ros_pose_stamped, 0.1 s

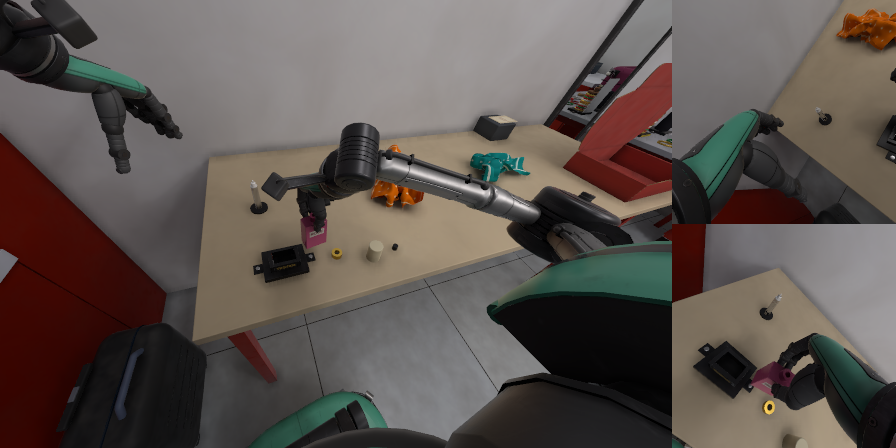R 449 -159 120, -1 0 -100, 100 4 -1, 24, tips 15 26 124, 24 65 125, 7 65 125, -10 42 57, -22 42 51. L 586 75 256, 0 1 -100, -82 57 0, 96, tips 15 12 123, 21 -106 124, 4 -106 125, -13 -107 122, -28 -104 102. Camera 140 -38 458, 60 -34 -72, -44 -90 6
right_pose: {position: {x: 0.4489, y: -0.1593, z: 0.1202}, orientation: {x: -0.693, y: -0.721, z: 0.003, w: 0.005}}
right_gripper: {position: 0.0238}
right_thumb: {thumb_x: 0.0153, thumb_y: 0.0264, thumb_z: 0.1240}
right_index: {index_x: 0.0235, index_y: 0.0651, index_z: 0.1251}
right_middle: {middle_x: 0.0068, middle_y: 0.0654, middle_z: 0.1247}
right_ring: {ring_x: -0.0102, ring_y: 0.0417, ring_z: 0.0568}
right_little: {little_x: -0.0218, little_y: 0.0418, little_z: 0.0514}
left_pose: {position: {x: 0.5856, y: 0.0754, z: 0.2565}, orientation: {x: -0.463, y: 0.887, z: 0.002, w: 0.002}}
left_gripper: {position: 0.0960}
left_thumb: {thumb_x: 0.0151, thumb_y: 0.0120, thumb_z: 0.1231}
left_index: {index_x: 0.0211, index_y: -0.1057, index_z: 0.1242}
left_middle: {middle_x: 0.0040, middle_y: -0.1062, middle_z: 0.1253}
left_ring: {ring_x: -0.0125, ring_y: -0.1069, ring_z: 0.1216}
left_little: {little_x: -0.0281, little_y: -0.1044, little_z: 0.1022}

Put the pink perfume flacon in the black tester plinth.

right_pose: {position: {x: 0.4507, y: -0.1035, z: 0.1179}, orientation: {x: -0.739, y: -0.674, z: 0.007, w: 0.004}}
right_gripper: {position: 0.0093}
right_thumb: {thumb_x: 0.0191, thumb_y: 0.0593, thumb_z: 0.1108}
right_index: {index_x: 0.0208, index_y: 0.0474, index_z: 0.1191}
right_middle: {middle_x: 0.0056, middle_y: 0.0488, middle_z: 0.1177}
right_ring: {ring_x: -0.0105, ring_y: 0.0417, ring_z: 0.0568}
right_little: {little_x: -0.0216, little_y: 0.0416, little_z: 0.0507}
left_pose: {position: {x: 0.5853, y: 0.0756, z: 0.2567}, orientation: {x: -0.463, y: 0.887, z: 0.002, w: 0.002}}
